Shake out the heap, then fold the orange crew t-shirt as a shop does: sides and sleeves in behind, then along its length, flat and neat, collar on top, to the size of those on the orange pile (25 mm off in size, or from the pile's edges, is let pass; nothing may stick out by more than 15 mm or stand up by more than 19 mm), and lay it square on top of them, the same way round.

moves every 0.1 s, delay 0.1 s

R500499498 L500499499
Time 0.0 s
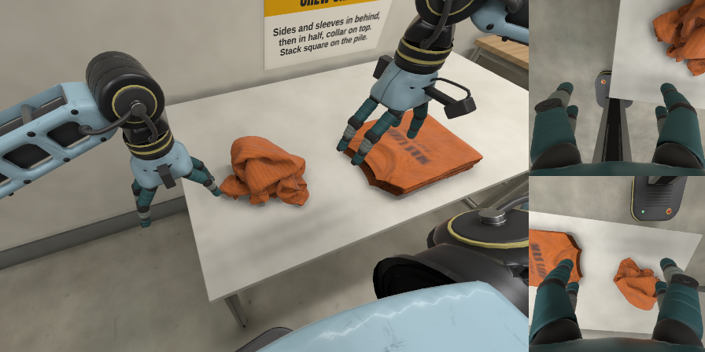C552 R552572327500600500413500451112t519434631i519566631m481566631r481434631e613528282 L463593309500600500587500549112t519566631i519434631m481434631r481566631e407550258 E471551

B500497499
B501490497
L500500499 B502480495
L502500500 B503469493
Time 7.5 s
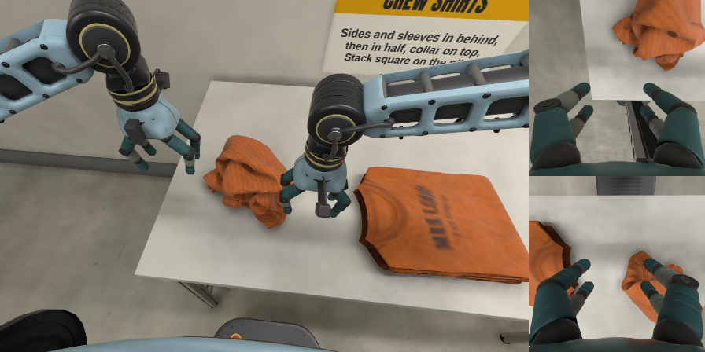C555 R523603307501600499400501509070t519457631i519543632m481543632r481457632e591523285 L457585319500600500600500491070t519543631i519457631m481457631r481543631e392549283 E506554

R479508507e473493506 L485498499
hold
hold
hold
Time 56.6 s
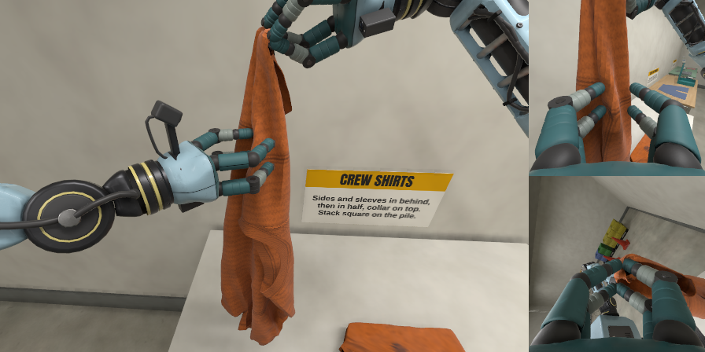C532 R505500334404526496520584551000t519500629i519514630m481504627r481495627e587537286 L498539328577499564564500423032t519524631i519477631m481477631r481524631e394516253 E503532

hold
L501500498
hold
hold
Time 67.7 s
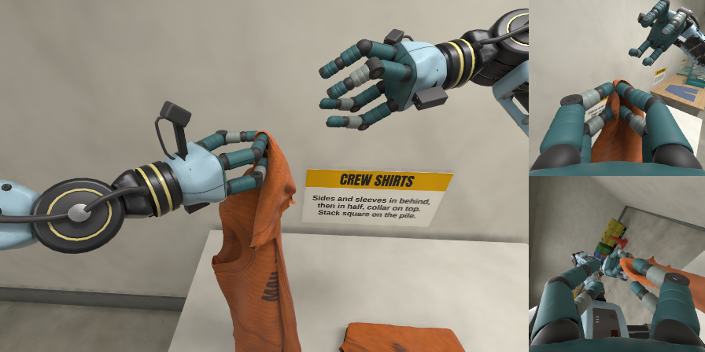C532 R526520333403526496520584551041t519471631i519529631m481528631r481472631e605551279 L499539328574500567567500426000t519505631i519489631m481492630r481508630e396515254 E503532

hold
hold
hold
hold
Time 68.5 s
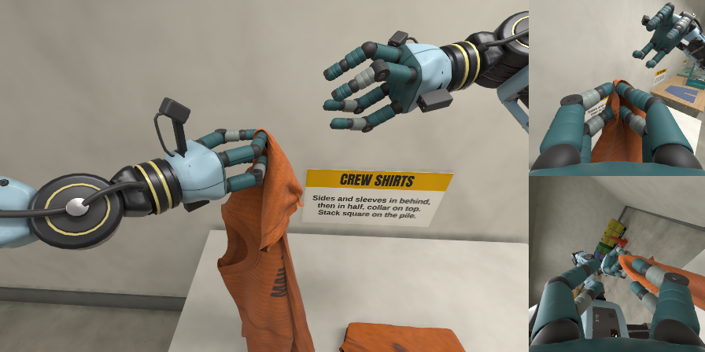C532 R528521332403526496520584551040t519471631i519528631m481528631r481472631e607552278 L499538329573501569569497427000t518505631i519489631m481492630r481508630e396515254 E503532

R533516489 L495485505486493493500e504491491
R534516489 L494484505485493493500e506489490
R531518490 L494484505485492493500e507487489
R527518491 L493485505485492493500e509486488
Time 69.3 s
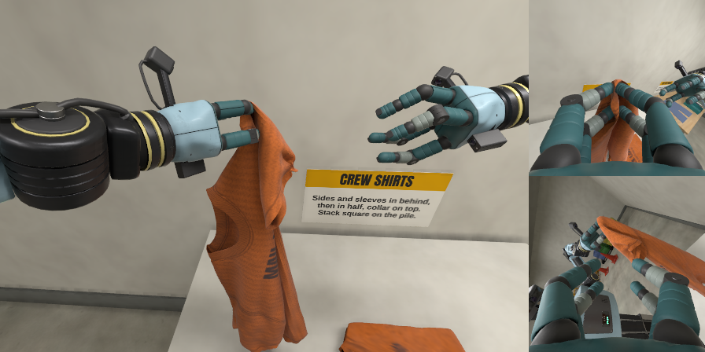C532 R545533327403525496520584551040t519471631i519528631m481528631r481472631e617559267 L495529334562515577576464446000t518504631i519489631m481492630r481507630e398509248 E503532

R502521495509500501500 L494486501489490489500m500540466e501500503
R500522495511501501500 L494487501490489489500e500502506
R500522495512501501500 L494486502491488489500e500503508
R499522495513501501500 L494487502492488489500e500504510
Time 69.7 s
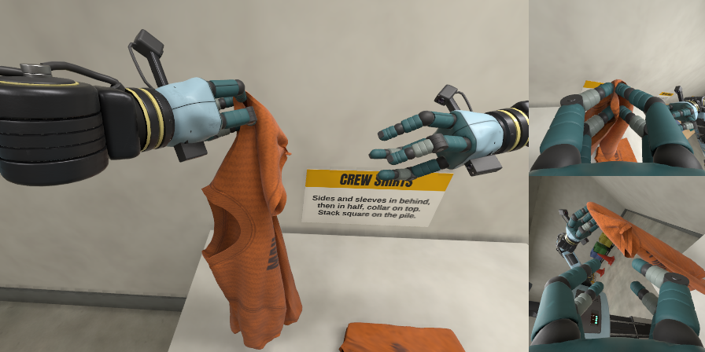C532 R547540326403524500520578559040t519471631i519528631m481528631r481472631e620562262 L493525335555518582576449460000t518504631i519489631m481492630r481507630e398509248 E503532

R499523495513501501500 L494487502492488488500e500504511
R499523495513501501500 L494487501492488488500e501504511
R499524495513501501500 L494487501492489488500e502503512
R499525495513501501500 L494486501492489489500e503503512
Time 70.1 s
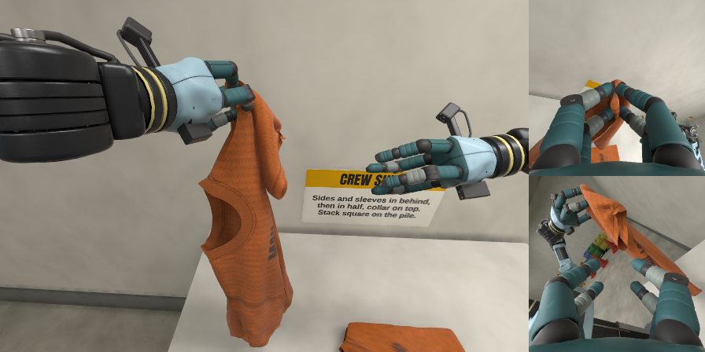C532 R546548325403522505519569570040t519471631i519528631m481528631r481472631e623565256 L491521336545519587573436476000t518504631i519489631m481492630r481507630e398510251 E503532

R499525495513501502500 L494486502492489489500e504502513
R499525496513501502500 L494487501492488489500e505502513
R498525496513501502500 L494487501492488488500e506501513
R497526496513501501500 L495487501492488488500e507501514
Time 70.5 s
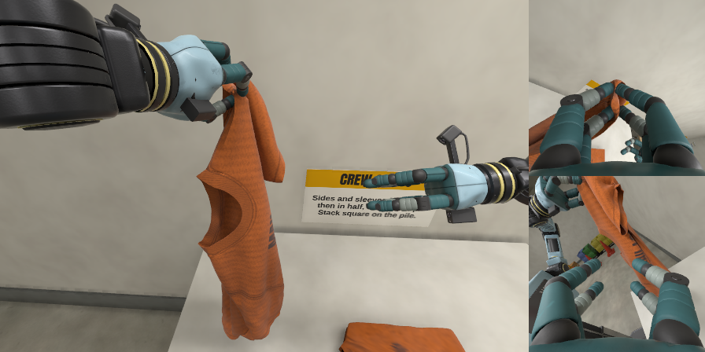C532 R546556324402519509519558579040t519471631i519528631m481528631r481472631e625567251 L489517337537522590566426492000t517504631i519489631m481492630r481507630e399511255 E503532

R497527496513501501500 L495487502492488488500e508501514
R497527496513501501500 L495487501492489489500e508500514
R497527496513501501500 L494487501492489489500e509498510
R496528496513501501500 L494487500492489489500
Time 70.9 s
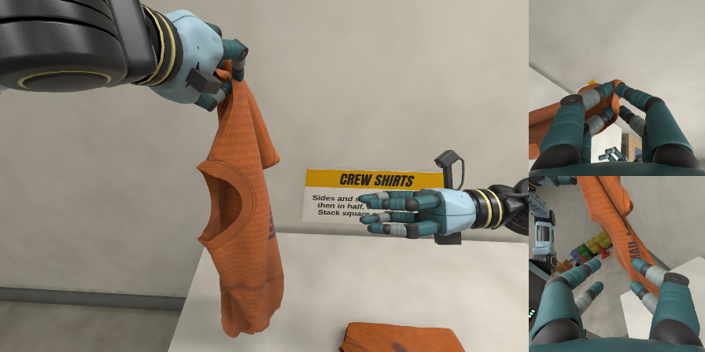C532 R546565324402516513519546587040t519471631i519528631m481528631r481472631e626569246 L487513338528527592556417507000t517504631i519489631m481492630r481507630e401512259 E503532

R495529496512501501500 L494487500492488488500
R495529496512501501500 L495487500492488488500e512494506
R495529497513501502500 L495487500492488488500e512496509
R495530497513502502500 L495488500492488489500e512496509
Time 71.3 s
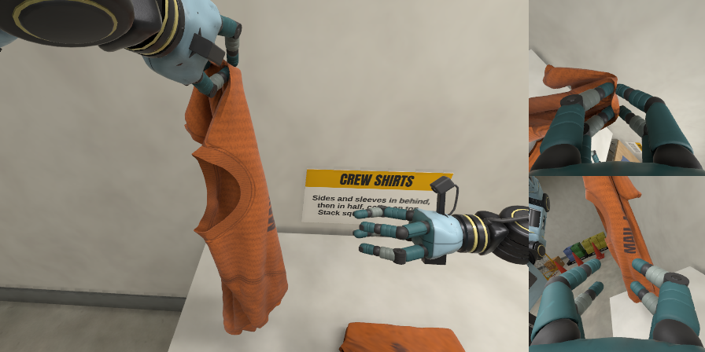C532 R544575323402512516519534592040t519471631i519528631m481528631r481472631e627571243 L486509339519533592542412522000t517504630i519489631m481492630r481507630e405510261 E503532

R494531497513501502500 L494488501492488489500
R493531497513501501500 L494488500492489489500
R491531497513501501500e492528497 L495487499492489488500
R490531497513501501500e486544494 L495488499492489488500
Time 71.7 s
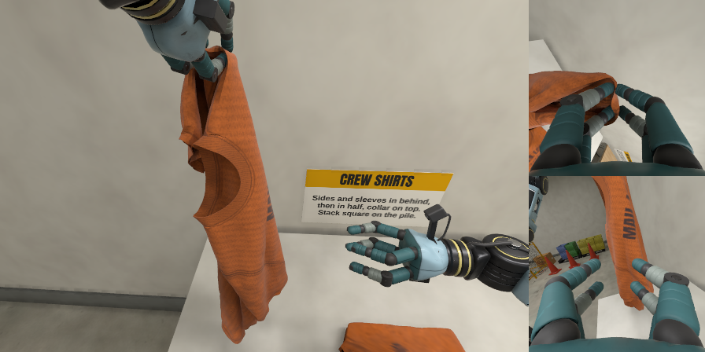C532 R543585323402506519520520596040t519471631i519528631m481528631r481472631e626575241 L484505339512540591527411535000t517504630i519489631m481492630r481507630e409508263 E503532

R490532497513501501500e477559490 L495488499492488488500
R492532497512502501500e469564487 L495489499492488489500
R493528498511502501500e467558487 L496489499493490491500
R495522498508502501500e469546490 L496492498495492493500
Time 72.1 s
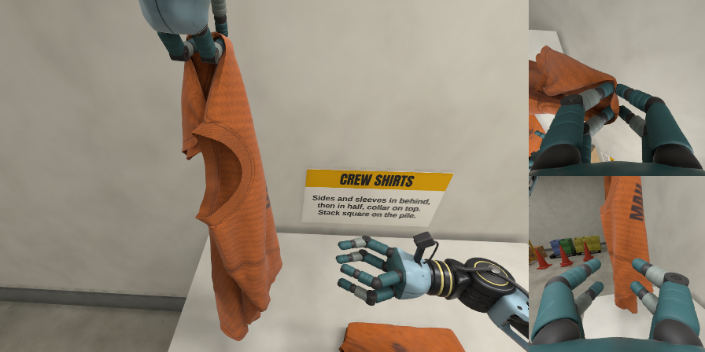C532 R540596322402502521521506598040t519471631i519528631m481528631r481472631e620592239 L483502340506547588510412546000t517504630i519489631m481492631r481507630e413506263 E503532

R496514499e479529494 L497495498497495495500r500461467
hold
hold
L499499498
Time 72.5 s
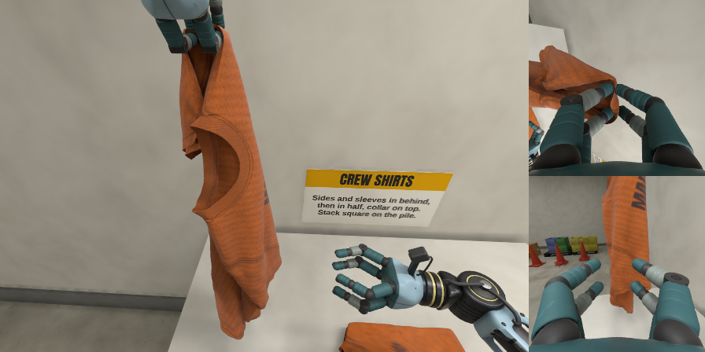C532 R539600322402500522522500598040t519471631i519528631m481528631r481472631e612603236 L482500340503550586503413550000t517504630i519489631m481492631r481507630e416504264 E503532

hold
hold
hold
R499499498
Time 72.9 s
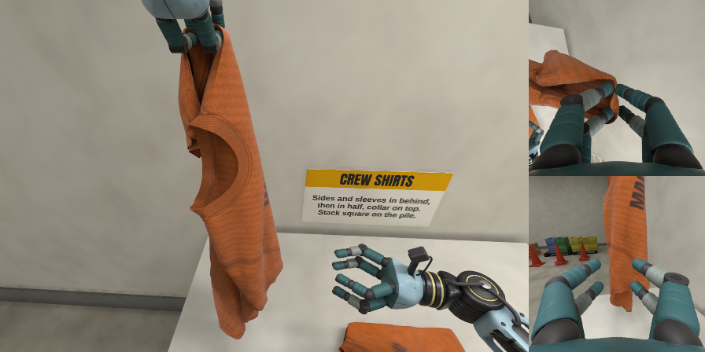C532 R539600322402500522522501598040t519471631i519528631m481528631r481472631e612604236 L482500340503550587503413550000t517504630i519489631m481492631r481507630e416504264 E503532

hold
hold
hold
hold
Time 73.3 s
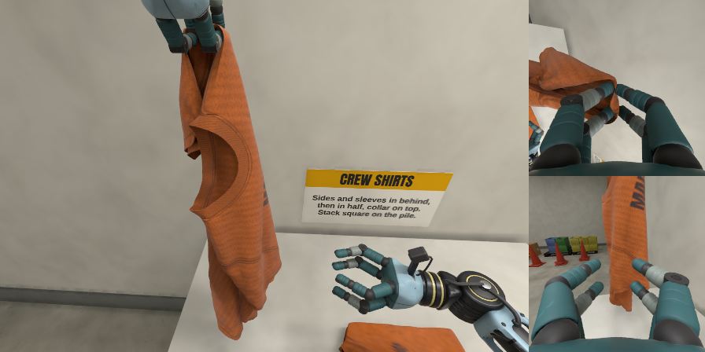C532 R539600322402500522522501598040t519471631i519528631m481528631r481472631e612604236 L482500340503550587503413550000t517504630i519489631m481492631r481507630e416504264 E503532

L497499498
hold
hold
hold
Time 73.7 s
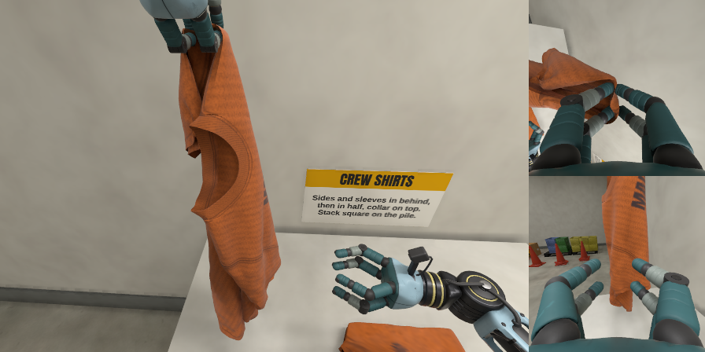C532 R539600322402500522522501598040t519471631i519528631m481528631r481472631e612604236 L482500340503550587503413550000t517504630i519489631m481492631r481507630e416504264 E503532

hold
hold
hold
hold
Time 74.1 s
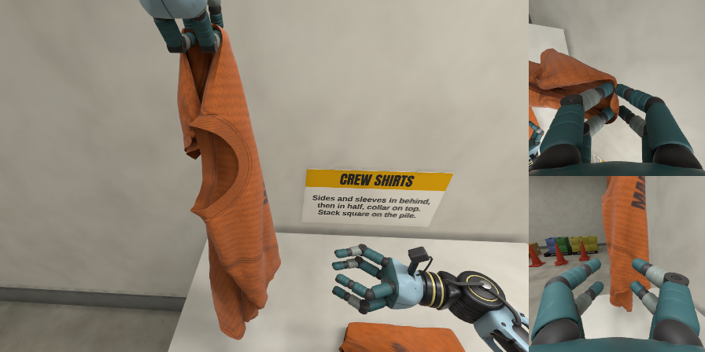C532 R539600322402500522522501598040t519471631i519528631m481528631r481472631e612604236 L481500340503550587503413550000t517504630i519489631m481492631r481507630e416504264 E503532

hold
hold
hold
hold
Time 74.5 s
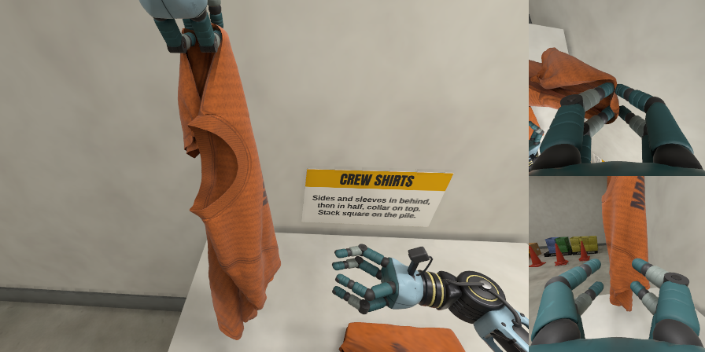C532 R539600322402500522522501598040t519471631i519528631m481528631r481472631e612604236 L481500340503550587503413550000t517504630i519489631m481492631r481507630e416504264 E503532

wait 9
Re490510499
Re481519498
Re474525498
R499500499499501501500e474524498 L499499499
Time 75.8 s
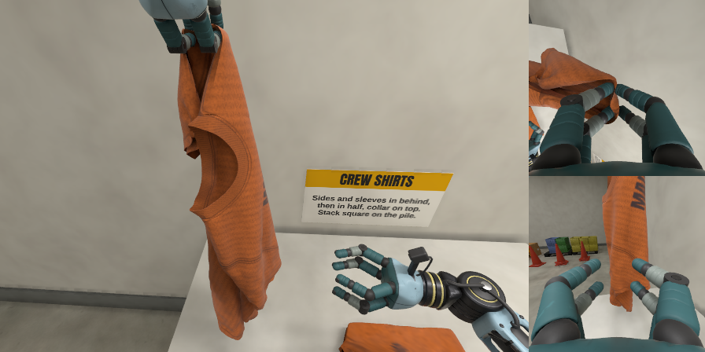C532 R539600322402500522522501598040t519471631i519528631m481528631r481472631e610606235 L481500340503550587503413550000t517504630i519489631m481492631r481507630e415504264 E503532

R499500499496501502500e479518497 L499499501501501501500
R499500498491503505500 L500499502501501503500
R499499498486504507500 L501498504502501506500
R499500498483505509500 L502498505502500507500
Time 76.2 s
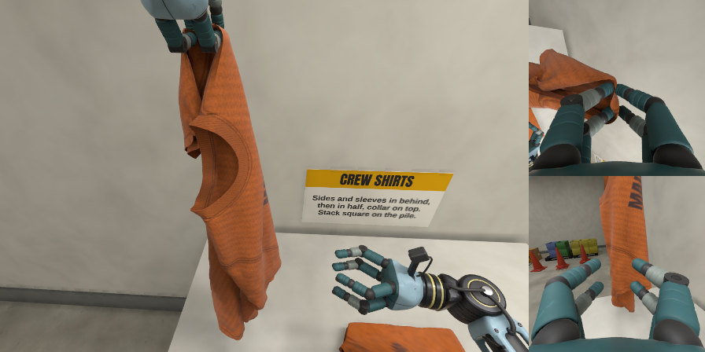C532 R539600322403498524524507597040t519471631i519528631m481528631r481472631e603613234 L482500340503550587505413549000t517504630i519489631m481492631r481507630e416504264 E503532

R499500498481506510500 L503497506503500508500
R499500498480506511500 L502497507503500508500
R499500498480506511500 L502498507503501508500
R499500498480506511500 L501498507503501508500
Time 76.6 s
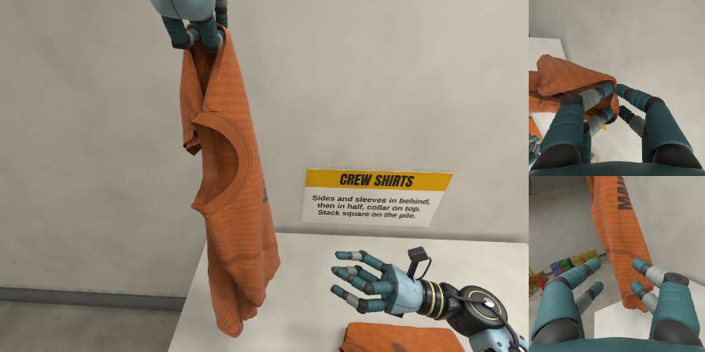C532 R539600322405493531528531591040t519471631i519528631m481528631r481472631e602613230 L482500343499547588513413547000t517504630i519489631m481492630r481507630e419503265 E503532

R498499498480506511500 L501498507503500508500
R498499498480506511500 L502498507503500508500
R498499498480506511500 L502498507503500508500
R498500498480506511500 L502498507503501508500
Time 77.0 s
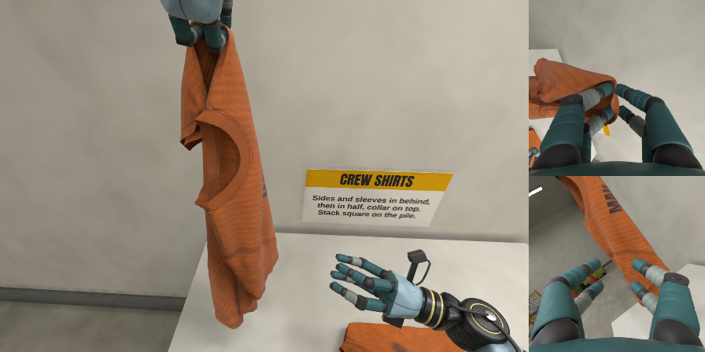C532 R538600322409490539528555579040t519471631i519528631m481528631r481472631e603613226 L483499346495544589522413544000t517504630i519489631m481492630r481507630e422503266 E503532

R498500498480506511500 L502498507502501508500
R497500498481506511500 L502498506503501508500
R497499498481506511500 L501498506503500508500
R497499498480506510500 L501498506503500507500
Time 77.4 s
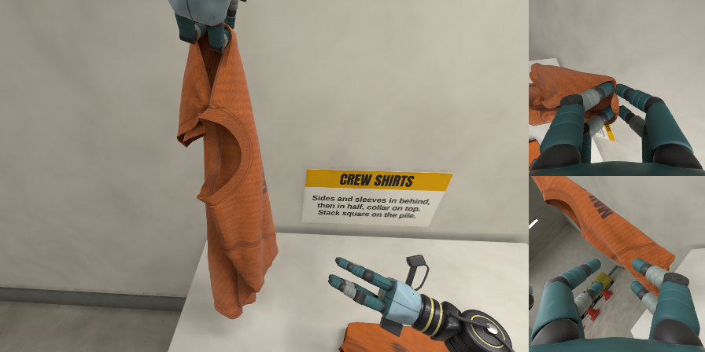C532 R538601322413489548525574562040t519471631i519528631m481528631r481472631e604612222 L484499349492542591530414542000t517504630i519489631m481492630r481507630e424503267 E503532

R497499498480506510500 L501498507503501508500
R497499498480506511500 L502498507503501508500e509498500
R497499498480506511500 L502499507503501508500
R497499498480506511500 L502498506503500508500
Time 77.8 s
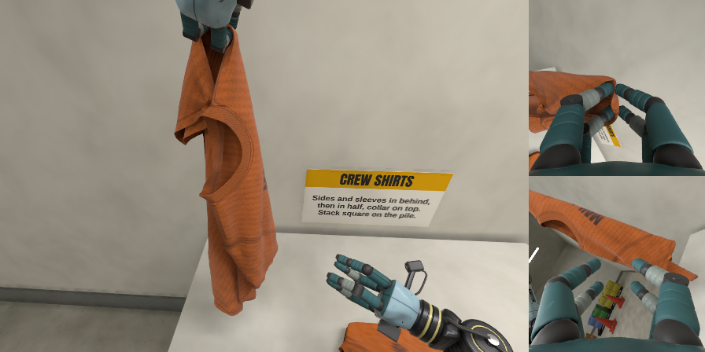C532 R537600322418491556519589541040t519471631i519528631m481528631r481472631e607609219 L485498352489538592538416539000t517504630i519489631m481492630r481507630e426502268 E503532

R497499497480506511500 L501499506503500508500
R497499498480506511500 L502499507503501508500
R497499498480506510500 L502499507502501508500
R496499498481506511500 L501499507502501508500
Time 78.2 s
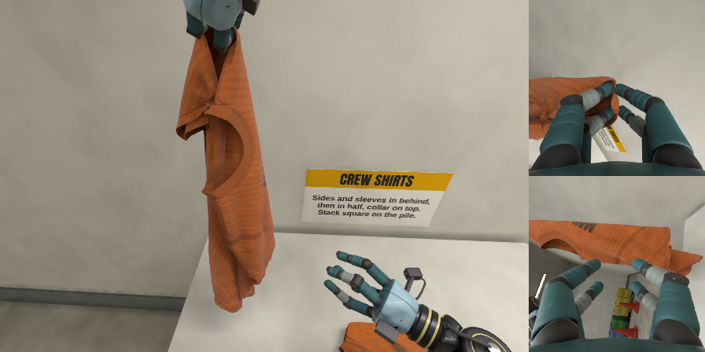C532 R537600322423495563509598518040t519471631i519528631m481528631r481472631e612604218 L486498355486534593546419537000t517504630i519489631m481492630r481507630e429502268 E503532

R496499499482506512500 L501499507502500508500
R496500499484506515500 L501499507502500508500
R495500499486505517500 L501499506502499509500
R494500499487505518500 L501500506502499509500
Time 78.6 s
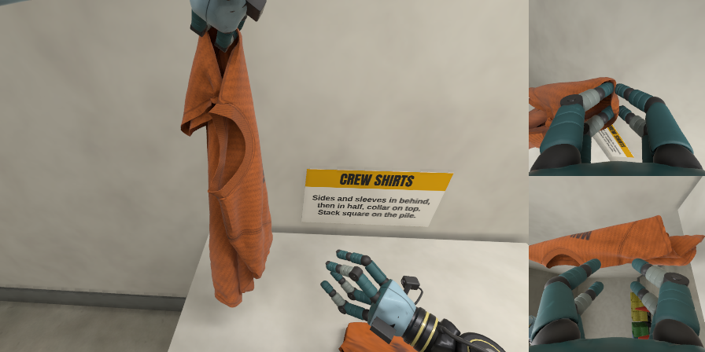C532 R536600322428498569495600497040t519471631i519528631m481528631r481472631e617598220 L486498358483531593554423535000t517504630i519489631m481492630r481507630e432502269 E503532

R492500499488506519500 L501500506501499509500
R491500500488506519500 L501500507501499509500
R489500500488506519500 L501499507501499509500
R488501501488506519500 L502499507501499509500
